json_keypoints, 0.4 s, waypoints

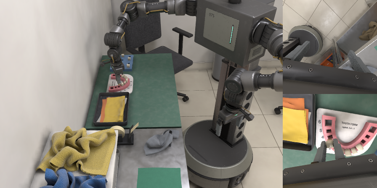R 540 -406 83, 0 0 -100, -25 -97 0, 21. L 379 328 149, 0 -1 -100, 99 -14 0, 108. Base. Camera 1190 850 1096, -42 -65 -63, -82 58 -5
{"right": {"points": [539.4, -405.4, 202.9, 545.0, -386.0, 82.9, 534.7, -425.6, 83.0]}, "left": {"points": [379.4, 328.7, 268.6, 442.1, 318.9, 148.4, 315.7, 337.1, 148.8]}, "base": [0.0, 0.0, 0.000]}

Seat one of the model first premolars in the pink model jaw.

{"right": {"points": [539.3, -405.6, 195.6, 541.7, -396.0, 75.6, 537.7, -416.0, 75.6]}, "left": {"points": [379.5, 329.0, 268.4, 442.3, 319.2, 148.2, 315.8, 337.4, 148.6]}}
